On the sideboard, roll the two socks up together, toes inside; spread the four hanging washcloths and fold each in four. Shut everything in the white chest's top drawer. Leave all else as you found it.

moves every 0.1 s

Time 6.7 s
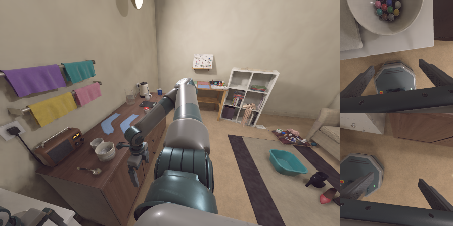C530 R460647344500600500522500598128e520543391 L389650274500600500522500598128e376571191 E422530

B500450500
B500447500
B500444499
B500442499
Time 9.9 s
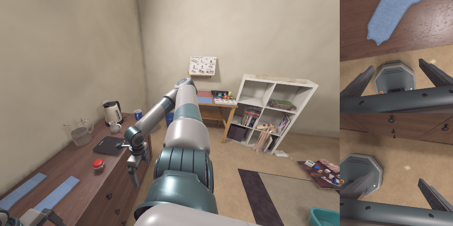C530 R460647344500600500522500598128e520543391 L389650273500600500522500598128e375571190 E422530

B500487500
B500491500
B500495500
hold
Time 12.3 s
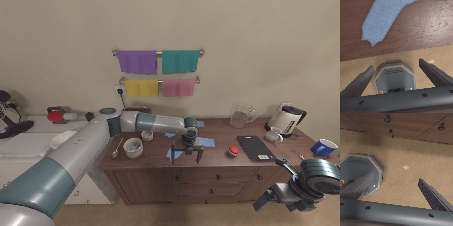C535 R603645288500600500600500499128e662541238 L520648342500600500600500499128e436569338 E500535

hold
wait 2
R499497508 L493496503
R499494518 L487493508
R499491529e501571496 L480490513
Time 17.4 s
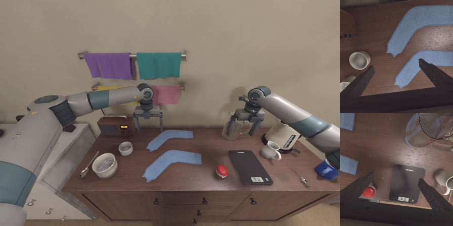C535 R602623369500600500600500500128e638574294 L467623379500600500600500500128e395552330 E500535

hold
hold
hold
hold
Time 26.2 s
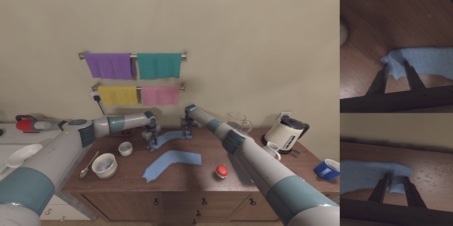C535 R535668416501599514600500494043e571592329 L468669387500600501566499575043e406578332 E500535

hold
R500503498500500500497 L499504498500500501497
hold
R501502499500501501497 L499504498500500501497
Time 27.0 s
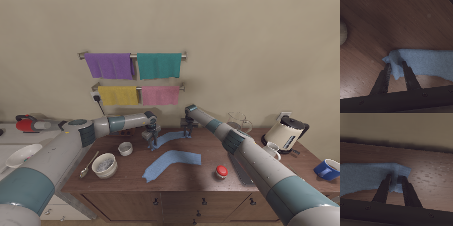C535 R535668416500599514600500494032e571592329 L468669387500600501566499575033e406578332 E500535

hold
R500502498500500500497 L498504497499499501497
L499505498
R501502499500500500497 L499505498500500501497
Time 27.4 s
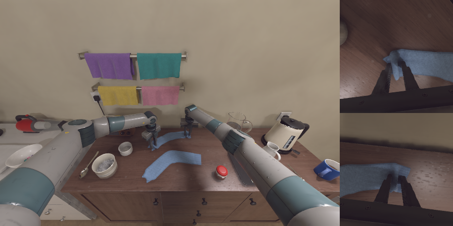C535 R535668416500599514600500494027e571592329 L468669387500600500565499576028e406578332 E500535

hold
R501503499500500500497 L498504497499500500497
hold
R500502498500500500497 L498504498499500501497
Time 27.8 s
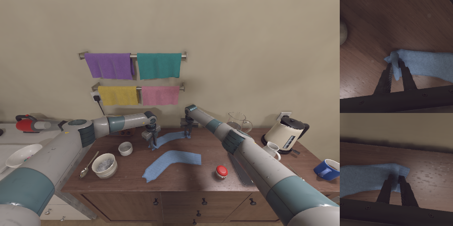C535 R535668416500599514600500494022e571592329 L468669387501600501566499575023e406579332 E500535

hold
R501502498500500500497 L498505498500500501497
hold
R501503499500500500497 L498504497499499500497
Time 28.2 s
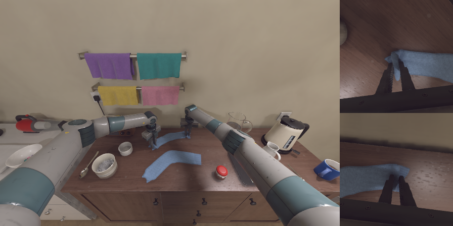C535 R534668416500599514600501494016e571593329 L468669387500600501566499575018e406578332 E500535

hold
R501502499500500500497 L498505498499500501497
hold
R501502499500500500497 L498505498499500501497
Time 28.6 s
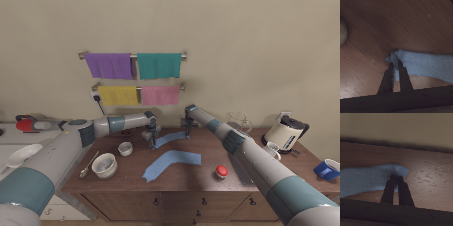C535 R534668416500599514600501494011e571592329 L468669387500600501566499575013e406579332 E500535

hold
R501502499500501500497 L498505497499500501497
L498505497500500501500
L498505497500500501497
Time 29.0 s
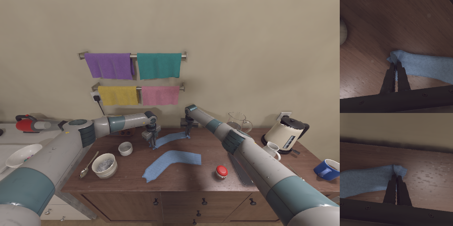C535 R534668416500599514600501494004e571592329 L468669387500600501566499575006e406578332 E500535

R501503499
hold
R501502499500500499508 L498504497
hold
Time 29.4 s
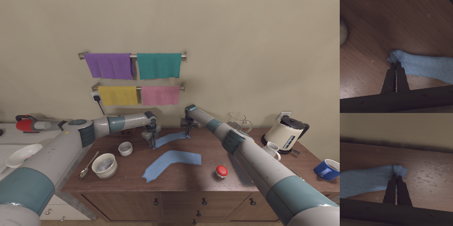C535 R534668416500599514600501494005e570592329 L468669387500600501566499575004e406578332 E500535

L498505497499500500508
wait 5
L498504497
hold
R501503499 L498505498
hold
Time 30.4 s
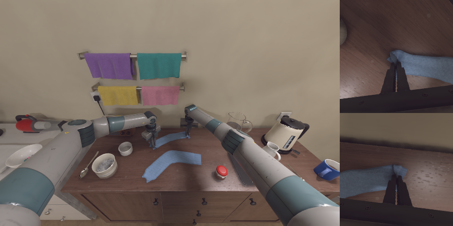C535 R534668416500599514600500494005e570592329 L468669387501600501566499575004e406579332 E500535

hold
R500496497500500500506 L499498497499499501506
R498488495499500500500 L501491497
R497478493498501500500 L503480498
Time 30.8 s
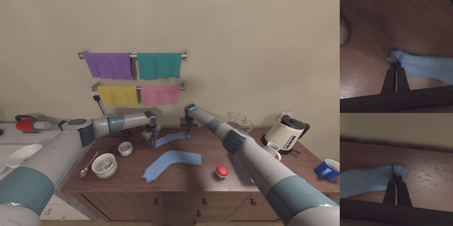C535 R534666414500599513600500494005e571592329 L468667386500600500565500576004e406578331 E500535

R495468491497501501500 L506469498499500501500
R494465489497501501500 L507464497
R494466486497501500500 L507465495
R496472480497501500500 L507472488
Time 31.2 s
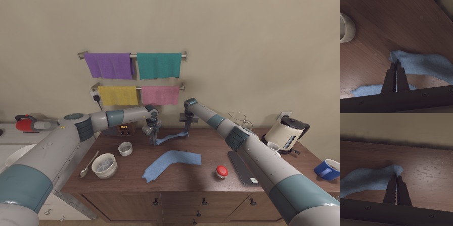C535 R532655411500599510600501492005e574589330 L471655385500600500565501576004e406572333 E500535

R498479473496502500500 L506479480500501501500
R501486467 L505485473500502500500
R502489463497502500500e522505493 L504488469499502500500
R503491462497502500500 L504491468499502500500
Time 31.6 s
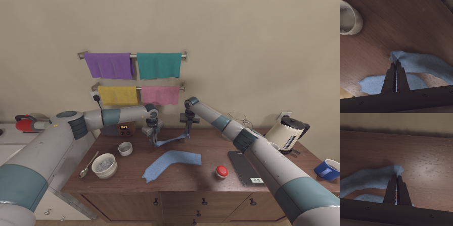C535 R532649400500600507600500490005e582590327 L472650376499600500567501574004e402569332 E500535

R503493462496502501500 L505492468499502500500
R502494462496502501500 L504493468499502500500
R503493463496502500500 L503492468499502500500
R502492463496502500500 L504492468499502500500
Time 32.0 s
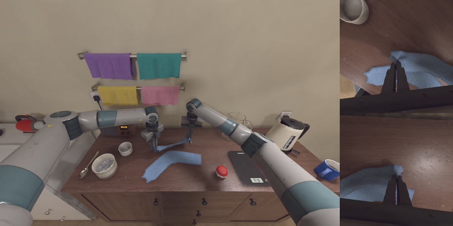C535 R532647387500600504599500488005e590593324 L474648365499600500569501573004e398568331 E500535

R502493464496502500500e516501494 L503492469500502500500
R502494470497502500500e516495496 L503493474500502500500
R502496477e513493498 L502495480
R501497487e507495499 L502497489
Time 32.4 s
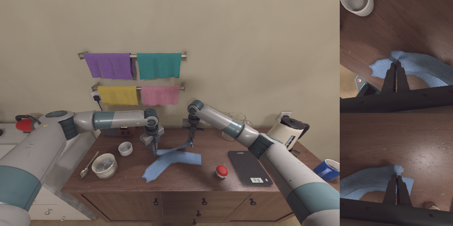C535 R533645377500600501599500486005e596592322 L475645356499600500570501571004e395567330 E500535

hold
R500499498 L500499498
hold
hold
hold
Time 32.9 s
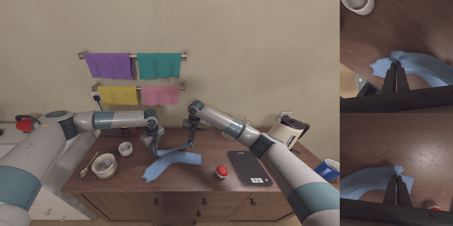C535 R533645376500600500599500486005e597592322 L475645356499600499570501571004e395567330 E500535

hold
R500504500 L500503501
R499509502 L501508503500501500500
R499515504500501500500 L501513505
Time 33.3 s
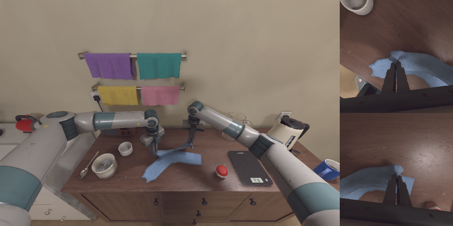C535 R533647377500600500599500486005e597592322 L475647357499600499570501571004e396567330 E500535

R499518504 L501517505501501499500
R499518498 L501518499
R499517491 L501517492
R500515485 L501515485
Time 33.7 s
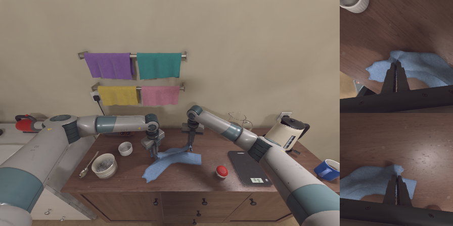C535 R533654376500600500599500485005e596595320 L475654356500600500571500571004e396571329 E500535

R500514482 L500514482
R500513481 L500513481
R500514481499500500500 L500513481
R500514481 L500514481
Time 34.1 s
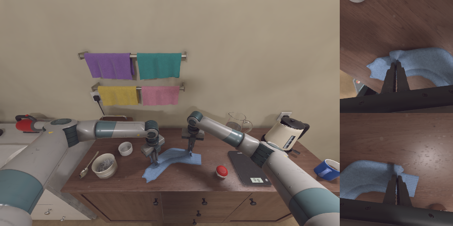C535 R533659370500600500599500485005e599600317 L475659350500600500571500571004e395575328 E500535

R500514481 L500515481
R500514481 L499514481
R500513482 L500513481
R500511484 L500511484
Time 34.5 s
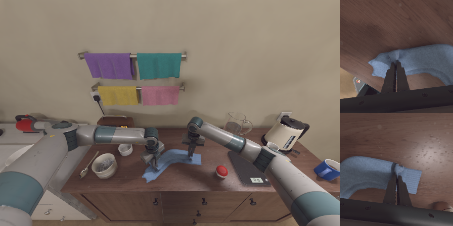C535 R532664363500600500599500485005e601604314 L475664343500600500571500571004e394579327 E500535

R500508488 L500508489
L500504494
R500502497
L500500498
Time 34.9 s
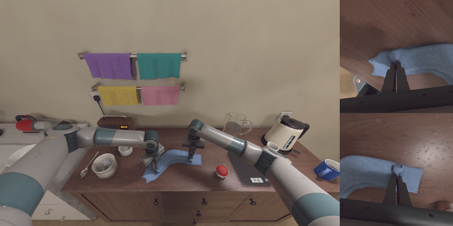C535 R533666361500600500599500485005e602605312 L475666341500600500571500571004e394580326 E500535

hold
hold
hold
R507500497500500500540 L496500493500500500540
R514501495501500500540 L492502486500500500540
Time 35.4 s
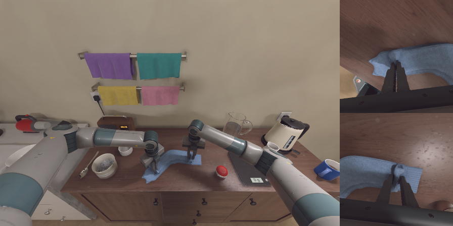C535 R534667361500600499599500485038e602605312 L474666340500600500571500571019e393580326 E500535

R520501493501500500540 L489503482500500500540
R520501493501500501520e518497491 L489502482500500500531e490499495
R514501495 L492501488e494498497
R507500497500500500500
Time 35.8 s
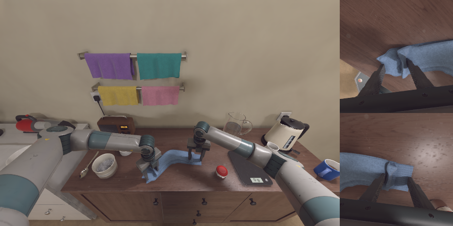C535 R540667359499600501599501485065e609605309 L471667335500600500571500571065e389581324 E500535

hold
hold
hold
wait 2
R500501499
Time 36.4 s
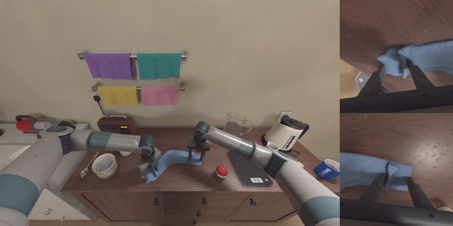C535 R540667359500600500599500485065e609605308 L471668335500600500571500571065e389581324 E500535

R499502499 L500499499
R499503499
R500503499
R500503499
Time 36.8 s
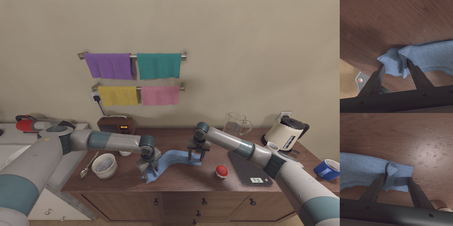C535 R540668359500600500599500485065e609605308 L471668335500600500571500571065e389581324 E500535

R500503499
hold
hold
hold
R500502499500500499497
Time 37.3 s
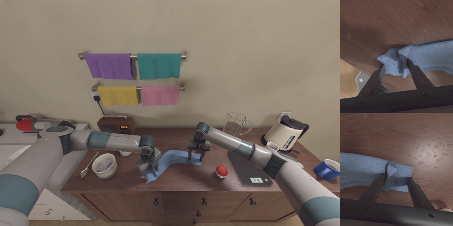C535 R540669359499600501599501485064e609605308 L471668335500600500571500571065e389581324 E500535

hold
R501502499500500499497
L500499499
R501502499500500500497
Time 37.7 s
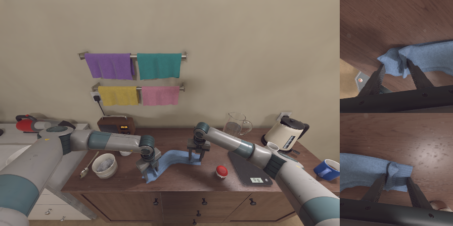C535 R540669359499600501599501485056e609605308 L471668335500600500571500571065e389581324 E500535

hold
R501502498499500499497
hold
R501502498500500499497
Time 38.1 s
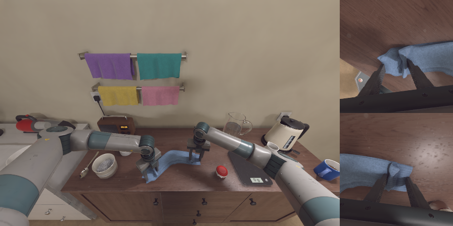C535 R540669359499600500599501485053e608605308 L471668335500600500571500571065e389581324 E500535

hold
R502502498500500499497
hold
R502502499499500499497
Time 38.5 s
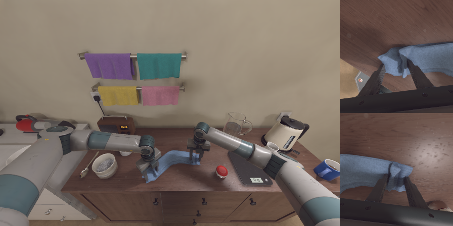C535 R540669359499600501599501485045e609605308 L471668335500600500571500571065e389581324 E500535

hold
R501502499500500499497
hold
R501502498500500499497
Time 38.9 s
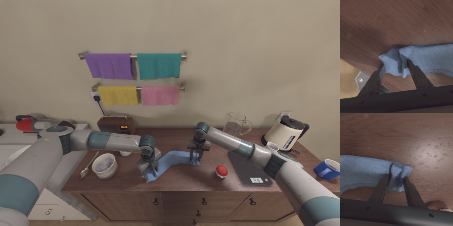C535 R540669359499600501599501485040e609605308 L471668335500600500571500571065e389581324 E500535

hold
R501502498500500499497
hold
R502502499500500499497
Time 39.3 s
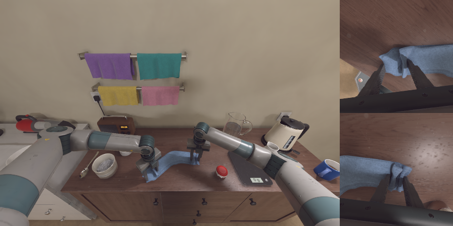C535 R540669359499600501599501485034e609605308 L471668335500600500571500571065e389581324 E500535

hold
R502502499499501500497
hold
R501502498500500499497
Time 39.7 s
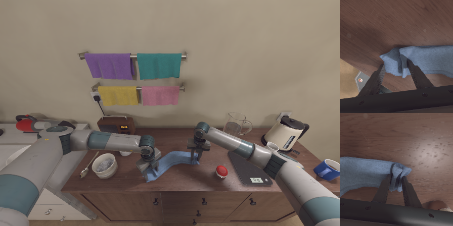C535 R540669359499600500599501485029e609605308 L471668335500600500571500571065e389581324 E500535

hold
R501502498500500499497
hold
R502502498500500499497
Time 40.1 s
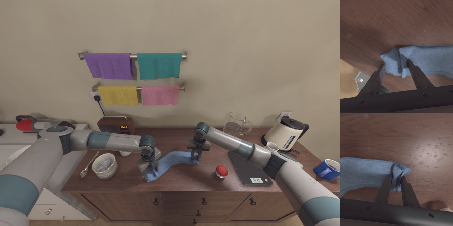C535 R540669359499600501599501485024e609605308 L471668335500600500571500571065e389581324 E500535

hold
R501502499500500499497
R501502499
R501502499499500500497
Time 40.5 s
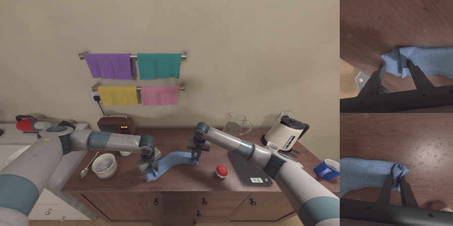C535 R540669359499600501599501485019e608605308 L471668335500600500571500571065e389581324 E500535

hold
R502502499500500499497
hold
R501502498500500499497
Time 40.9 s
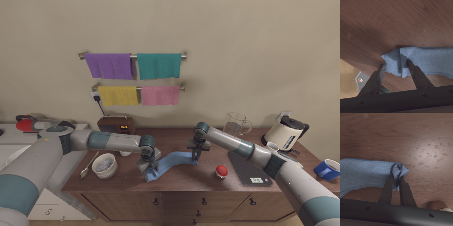C535 R540669359499600501599501485015e608605308 L471668335500600500571500571065e389581324 E500535

hold
R501502498500500500497
hold
hold
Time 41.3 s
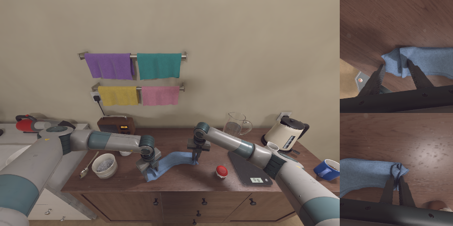C535 R540669359499600501599501485013e609605308 L471668335500600500571500571065e389581324 E500535

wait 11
R500502499
R499502499
hold
R498502499
hold
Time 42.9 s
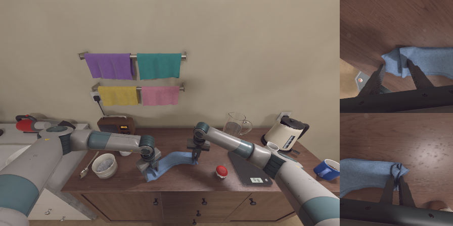C535 R539669359499600501599501485013e608605309 L471668335500600500571500571065e389581324 E500535

R498502499
R498502499500500499497
R497502499500500500496
hold
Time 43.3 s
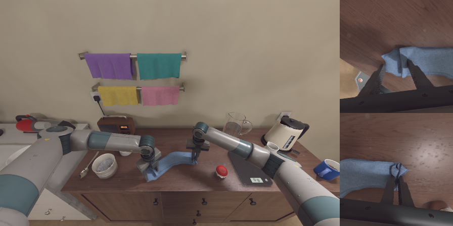C535 R539668359500600501599500485011e607605309 L471668335500600500571500571065e389581324 E500535

R498503499
R498502499
R497502499
R497502499
hold
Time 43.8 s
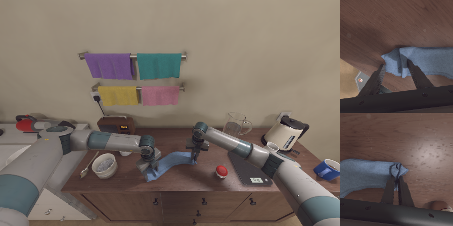C535 R538668360499600501599501485011e607606309 L471668335500600500571500571065e389581324 E500535

R498502499
R498502499
R497502499
hold
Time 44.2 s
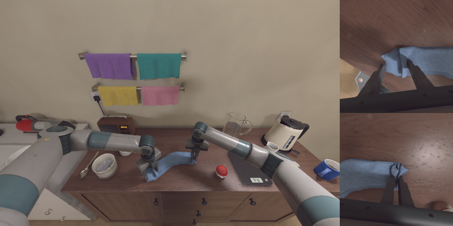C535 R537668360499600501599501485011e606606309 L471668335500600500571500571065e389581324 E500535

R497502499
hold
R497502499
hold
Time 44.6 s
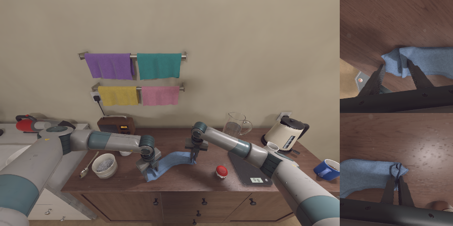C535 R537668360499600501599501485011e606606310 L471668335500600500571500571065e389581324 E500535

R497502499
hold
R497502499
hold
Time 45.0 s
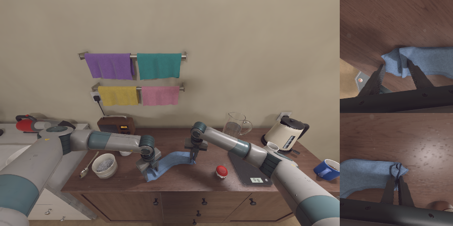C535 R536668360499600501599501485011e605606310 L471668335500600500571500571065e389581324 E500535

R497502499
hold
R497502499
hold
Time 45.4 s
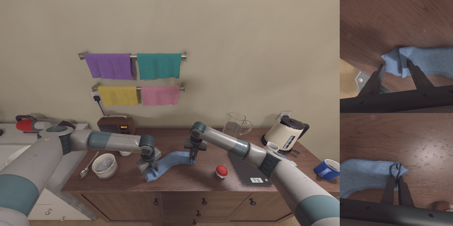C535 R535668360499600501599501485011e605606310 L471668335500600500571500571065e389581324 E500535

R497502499
hold
R498502499
R498502499
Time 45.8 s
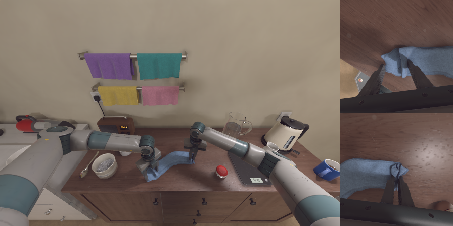C535 R535668360499600501599501485011e604606311 L471668335500600500571500571065e389581324 E500535

R497502499
hold
R498502499
R498502499
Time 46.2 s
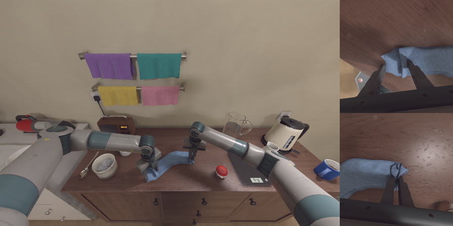C535 R534668360499600501599501485011e604606311 L471668335500600500571500571065e389581324 E500535

R498502499
R498502499
R498502499
R497502499
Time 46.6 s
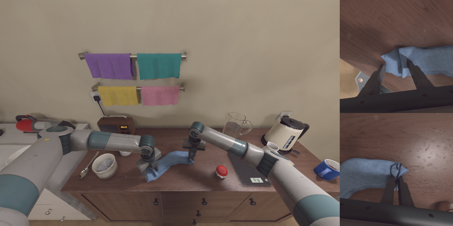C535 R533668360499600501599501485011e603606311 L471668335500600500571500571065e389581324 E500535

hold
R498502499
hold
hold
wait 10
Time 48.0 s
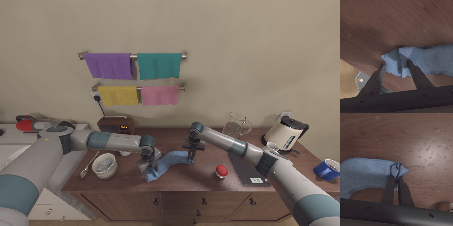C535 R533668360499600501599501485011e603606311 L471668335500600500571500571065e389581324 E500535

L500491499
L500482499
L500471500
L500464500
